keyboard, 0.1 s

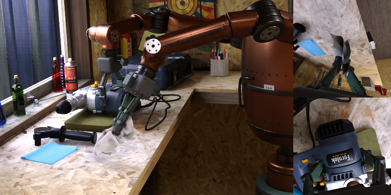R -155 500 1881, 1 100 2, -45 2 -89, 121. L -108 470 1427, -49 82 -29, 51 0 -86, 4. Camera 587, -1 25 97, 100 3 0

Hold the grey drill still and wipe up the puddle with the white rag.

R> x9 L> x4
